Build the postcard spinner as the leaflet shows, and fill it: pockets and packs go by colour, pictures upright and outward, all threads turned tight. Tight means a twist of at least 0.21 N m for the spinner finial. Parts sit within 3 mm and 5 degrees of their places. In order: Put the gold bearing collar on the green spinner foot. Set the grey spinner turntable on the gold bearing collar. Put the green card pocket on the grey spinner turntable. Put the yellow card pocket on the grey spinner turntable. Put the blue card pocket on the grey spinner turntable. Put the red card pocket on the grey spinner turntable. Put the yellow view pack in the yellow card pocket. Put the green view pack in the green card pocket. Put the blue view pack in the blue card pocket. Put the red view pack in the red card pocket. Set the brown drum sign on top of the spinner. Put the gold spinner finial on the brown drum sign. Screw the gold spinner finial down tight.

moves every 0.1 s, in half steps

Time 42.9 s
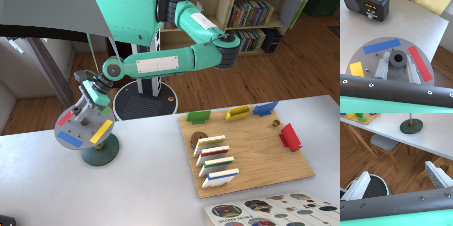C554 R343635440569551449439503421110e311663543 L422631340435559452441500580026e547596391

L502502502
L502502502
L502502504
L502500504
L502502504
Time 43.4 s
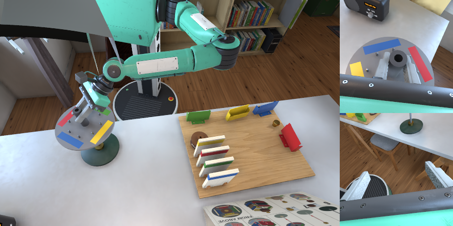C554 R343635440569551449439503421110e311663543 L421632340435559452441500580026e547597390

L504502501
L504502501
L502502502500500498500
L502502504
L502502504
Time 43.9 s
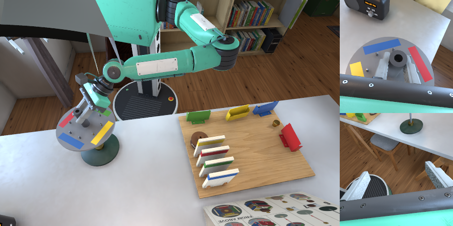C554 R343635440569551449439503421110e311663543 L421634340435559452441500580026e547598390

L502502504
L504502501
L504502501
hold
L502500504
